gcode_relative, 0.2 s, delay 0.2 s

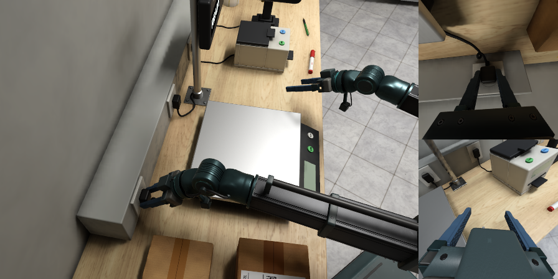R 795 71 109, 78 25 -58, 12 -96 -25, 80. L 728 685 80, 50 51 -70, -70 71 1, 35. Camera 312 773 887, 48 -34 -81, -57 -82 1

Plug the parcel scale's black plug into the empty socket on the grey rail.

T1 G91 G1 X0.0 Y0.1 Z0.0
T2 G91 G1 X0.0 Y0.1 Z0.0 A0.0 B0.0 C0.0 S52.0
